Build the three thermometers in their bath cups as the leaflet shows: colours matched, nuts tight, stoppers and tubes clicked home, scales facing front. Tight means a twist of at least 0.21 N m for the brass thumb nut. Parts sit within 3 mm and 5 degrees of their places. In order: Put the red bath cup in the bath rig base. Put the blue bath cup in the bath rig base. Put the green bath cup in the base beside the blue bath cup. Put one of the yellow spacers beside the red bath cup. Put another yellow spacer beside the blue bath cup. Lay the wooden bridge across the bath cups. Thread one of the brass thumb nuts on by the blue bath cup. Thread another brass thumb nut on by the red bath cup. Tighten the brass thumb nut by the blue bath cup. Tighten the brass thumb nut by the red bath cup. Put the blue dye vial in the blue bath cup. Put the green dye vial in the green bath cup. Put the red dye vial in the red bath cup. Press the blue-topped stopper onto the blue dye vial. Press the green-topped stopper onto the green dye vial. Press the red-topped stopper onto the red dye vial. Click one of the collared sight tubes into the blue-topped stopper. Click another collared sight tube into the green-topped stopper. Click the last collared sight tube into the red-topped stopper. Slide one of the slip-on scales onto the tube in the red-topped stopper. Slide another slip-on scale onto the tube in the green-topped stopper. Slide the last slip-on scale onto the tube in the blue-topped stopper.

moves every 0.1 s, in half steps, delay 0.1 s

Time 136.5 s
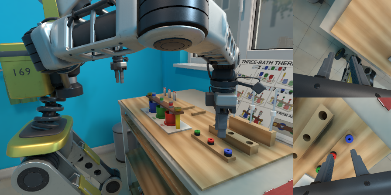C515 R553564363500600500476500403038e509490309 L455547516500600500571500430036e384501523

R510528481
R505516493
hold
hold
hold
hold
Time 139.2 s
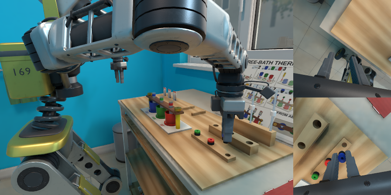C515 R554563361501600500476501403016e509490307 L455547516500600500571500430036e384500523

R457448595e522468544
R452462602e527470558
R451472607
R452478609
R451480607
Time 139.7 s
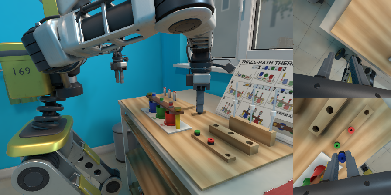C515 R542551388500600500476500403016e515483320 L455547516500600500571500430036e384500523

R451480607
R449480607e513478591
R449480607
R452478609
R452480609
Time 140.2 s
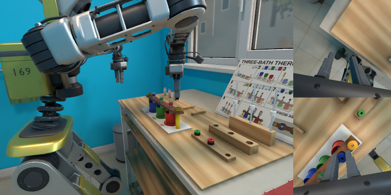C515 R528546417500600500476500403016e519478344 L455547516500600500571500430036e384500523

R451480607
R449480607
R449482607
R453488604
R459494593
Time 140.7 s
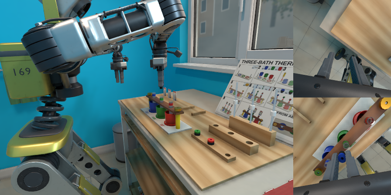C515 R514540447500600500476500403016e515477372 L455547516500600500571500430036e384500523

R466502573
R478508548
R489514527e484502530
R496510511e493500514
hold
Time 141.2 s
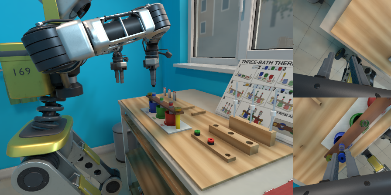C515 R507542461500600500476500403016e507479389 L455547516500600500571500430036e384500523

R500500500
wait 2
R500508500
R500518500
R500532500
R500538500
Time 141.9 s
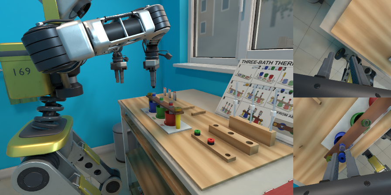C515 R507544462500600500476500403016e507480390 L455547516500600500571500430036e384500523

R500530498
R500518500
R502508500
hold
R500500500500500500490
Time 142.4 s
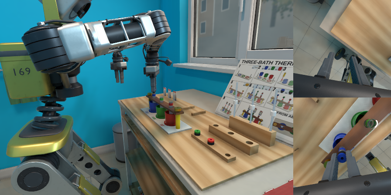C515 R507551462500600500476500403019e508484390 L455547516500600500571500430036e384500523

hold
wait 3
R500508500
R500516500
R500518500
R500524498
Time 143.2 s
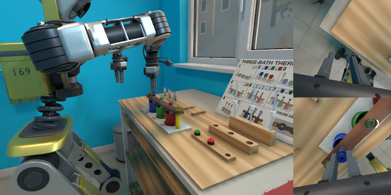C515 R507551462500600501476501403020e508484390 L455547516500600500571500430036e384500523

R500524498
hold
hold
R500512498
R500502498
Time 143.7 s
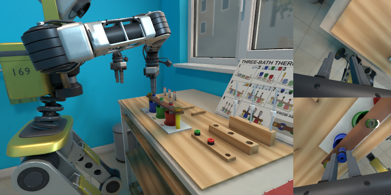C515 R507552462501600501476501403020e508484390 L455547516500600500571500430036e384500523

R500500498
R500500498498500500512
hold
hold
hold
R500498500
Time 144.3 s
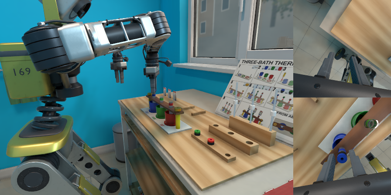C515 R507552461500600500476500403032e508484390 L455547516500600500571500430036e384500523

R500486502
R502468500
R506452489
R514444470500500500506
R532456438
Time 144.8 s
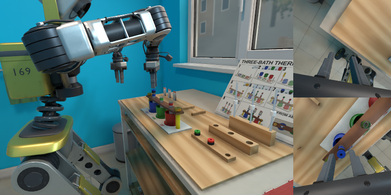C515 R508544460500600500476500403032e508481389 L455547516500600500571500430036e384500523

R546474408
R551496395
R553514395e530494400
R553524395
R551524395
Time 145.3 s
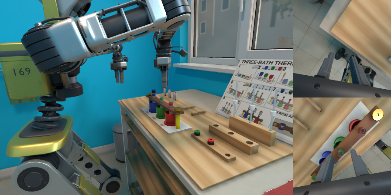C515 R521541435501600500476500403038e517476366 L455547516500600500571500430036e384500523

R551526395
R552530397
R550536397
R548542400e493520420
R546556408e492524432
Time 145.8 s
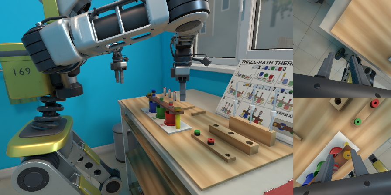C515 R535549406500600500477500403038e519480339 L455547516500600500571500430036e384500523

R541570422e493534446
R527576443e497538468
R517570466e501534487
R509552486e501520496
R503536495
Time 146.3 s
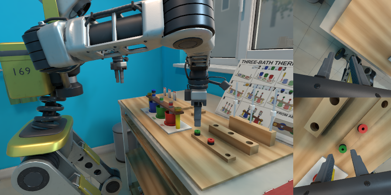C515 R543568390500600500477500403038e518489327 L455547516500600500571500430036e384500523

R500516500
R500504500
hold
hold
R500514500
R500528500
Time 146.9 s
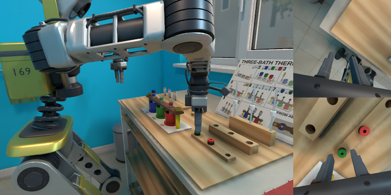C515 R543571390500600500476500403038e518491327 L455547516500600500571500430036e384500523

R500528500
R500516500
hold
R500502500
R500500500500500500474
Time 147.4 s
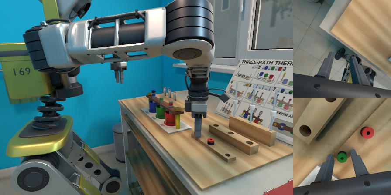C515 R543576390500600500476500403038e519493328 L455547516500600500571500430036e384500523

hold
hold
hold
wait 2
R500494500500500500494
R500488500
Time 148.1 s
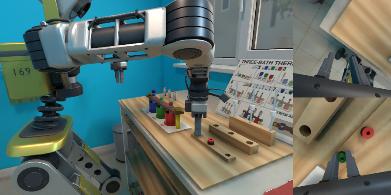C515 R543576390500600500476500403017e519493328 L455547516500600500571500430036e384500523

R500478500
R500468500
R499450504
R494432511
R484414530
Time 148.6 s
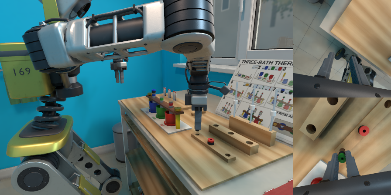C515 R543568390500600500476500403016e518490327 L455547516500600500571500430036e384500523

R472406551
R459418574e505454550
R451436588e507460570
R448454599e505470583
R445468604e503480589
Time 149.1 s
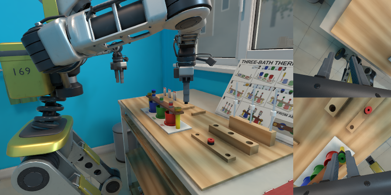C515 R535546406501600500476500403016e519479337 L455547516500600500571500430036e384500523

R443476606e498484597
R443482604
R450492591
R460500572
R474508549
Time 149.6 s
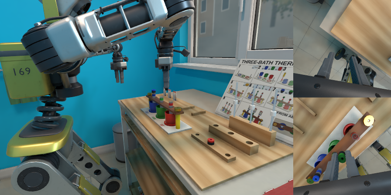C515 R519540433500600499476499403016e517475362 L455547516500600500571500430036e384500523

R485514528
R494512511
hold
hold
hold
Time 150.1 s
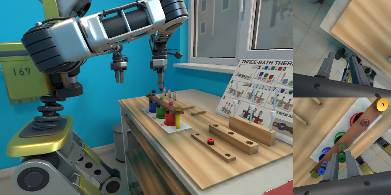C515 R515542441500600500476500403016e516477369 L455547516500600500571500430036e384500523

hold
R500508500
R500516502
R500530502
R500538500
R500530500
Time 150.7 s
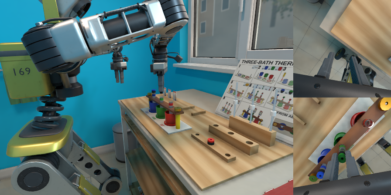C515 R516547441500600500476500403017e516478370 L455547516500600500571500430036e384500523

R500518500
R502508500
hold
R500500500
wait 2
R500508500
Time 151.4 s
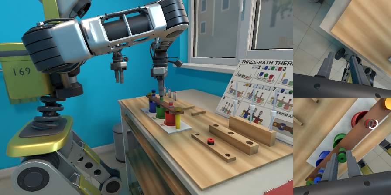C515 R516551441500600500476500403020e517481370 L455547516500600500571500430036e384500523

R500514500
R500518500
R500522498
R500524498
hold
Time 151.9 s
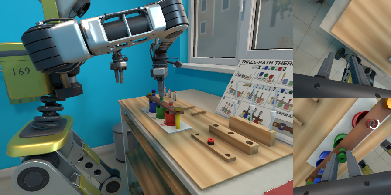C515 R516552441501600500476501403020e517481370 L455547516500600500571500430036e384500523

hold
R500516498
R500514498
R500504498
R500496498
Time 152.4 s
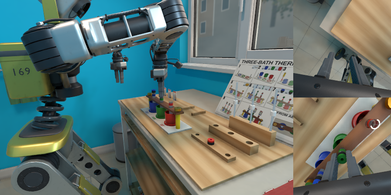C515 R516552441501600500477500403019e517482370 L455547516500600500571500430036e384500523

R500494498
R500496500500500500513
hold
hold
hold
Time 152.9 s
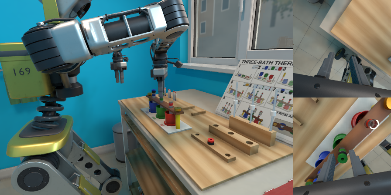C515 R516552441500600500476500403032e517481370 L455547516500600500571500430036e384500523

R500496500
R500484500
R500468498
R501452487
R502442471e497462468
R503446436e502460434
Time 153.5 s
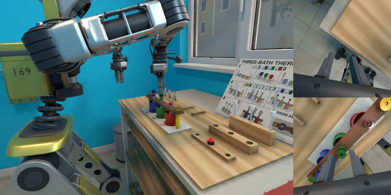C515 R516545440500600500476500403032e517478368 L455547516500600500571500430036e384500523

R504458403e506470403
R504478387e502484387
R505494382e496494384
R505504380
R505508380
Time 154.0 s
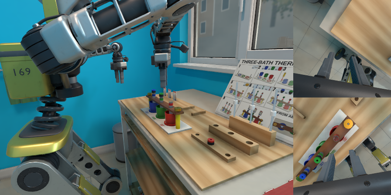C515 R517536415501600500476501403032e517471343 L455547516500600500571500430036e384500523

R505510380
R505512380
R503512381e449524388
R503510381e438526393
R505510380e429534397
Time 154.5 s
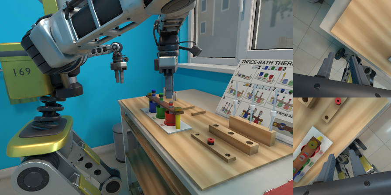C515 R518538382501600500476501403032e508477311 L455547516500600500571500430036e384500523

R505510380
R505510380
R505510382
R503510397
R503508418
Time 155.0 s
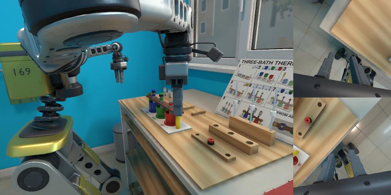C515 R520541350501600501476501403032e486489286 L455547516500600500571500430036e384500523

R504506442
R502504463
R502502479
R501500494
hold
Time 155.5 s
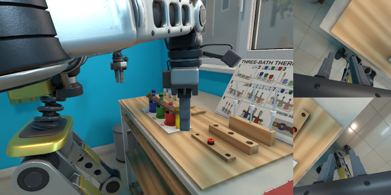C515 R520542336500600500476500403032e475495280 L455547516500600500571500430036e384500523

hold
B500500501
B500500509
B500500524
L498500500 B500500541
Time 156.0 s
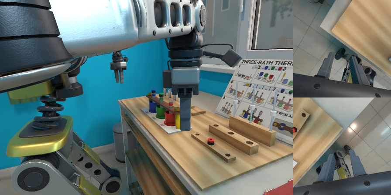C515 R521542337500600500477500403032e476495280 L454547516500600500572500431036e383500523

R500500502 B500500555
L498500500 B500500563
R500500502 B500500566
B500500563
B500500555
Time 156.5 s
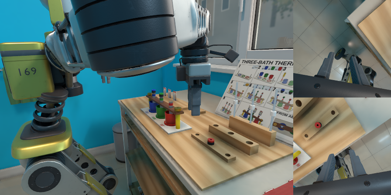C515 R531542359500600500498500400032e500495295 L429547521500600500585500447036e358500512

B500500542
B500500527
R502500498
R501500496 L502500502
hold
